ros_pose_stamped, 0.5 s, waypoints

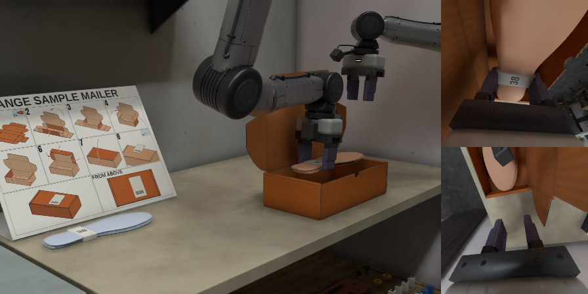R 295 -204 1034, -4 12 -99, 97 25 -1, 35. L 225 -1 899, -2 8 -100, -97 -25 0, 54. Base. Camera -760 857 1193, 84 -51 -20, -52 -85 -1
right_pose: {position: {x: 0.2951, y: -0.2036, z: 1.0341}, orientation: {x: -0.611, y: -0.790, z: -0.034, w: 0.051}}
right_gripper: {position: 0.0347}
left_pose: {position: {x: 0.2250, y: -0.0013, z: 0.8987}, orientation: {x: -0.790, y: 0.612, z: 0.034, w: 0.027}}
left_gripper: {position: 0.0543}
base: {forward: 0.0000, left: 0.0000, turn_left: 0.000}

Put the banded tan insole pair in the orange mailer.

right_pose: {position: {x: 0.2949, y: -0.2038, z: 1.0340}, orientation: {x: -0.611, y: -0.790, z: -0.033, w: 0.051}}
left_pose: {position: {x: 0.2245, y: -0.0006, z: 0.8426}, orientation: {x: -0.790, y: 0.612, z: 0.036, w: 0.027}}
left_gripper: {position: 0.0723}
base: {forward: 0.0000, left: 0.0001, turn_left: 0.000}
